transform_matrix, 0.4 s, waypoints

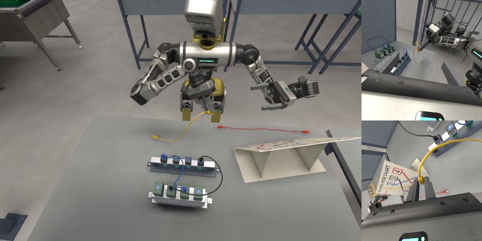R 409 17 288, 49 43 -76, -19 -80 -57, 15. L 365 223 335, 20 -98 -7, -98 -20 -1, 110. Base. Camera 886 -36 842, -59 -10 -80, -10 99 -5
right matrix: 0.851 -0.187 0.490 0.409 -0.421 -0.800 0.427 0.017 0.313 -0.570 -0.760 0.288; gripper: 0.015
left matrix: 0.002 -0.980 0.201 0.365 -0.070 -0.200 -0.977 0.223 0.998 -0.012 -0.069 0.335; gripper: 0.110
base: 0.000 0.000 0.000

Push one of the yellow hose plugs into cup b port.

right matrix: 0.716 0.191 0.672 0.496 -0.024 -0.955 0.297 -0.027 0.698 -0.228 -0.679 0.245; gripper: 0.000
left matrix: 0.002 -0.980 0.201 0.365 -0.071 -0.200 -0.977 0.222 0.997 -0.012 -0.070 0.336
